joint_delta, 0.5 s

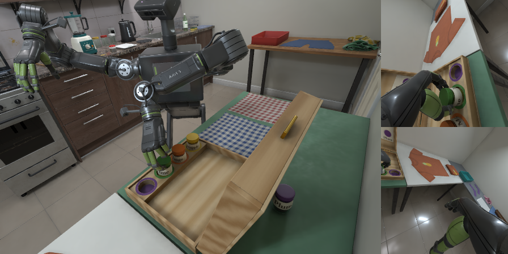R joints 19 103 26 110 105 -93 26, 341 -403 296, 0 0 -100, 100 0 0, 96, tips 15 -12 123, 21 106 124, 4 106 125, -13 107 122, -28 104 102. L joints 116 6 -115 94 73 -77 77, 518 5 75, 4 34 -94, -99 12 0, 38, tips 16 -18 125, 24 -70 125, 6 -72 125, -10 -42 56, -22 -42 51. Torso joints 273. Base. Camera 964 151 505, -82 -9 -56, -5 100 -8

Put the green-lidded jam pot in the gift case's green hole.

L503496489500502510506487t500496499i499501500m500501499r500500500l500500500 B500500500
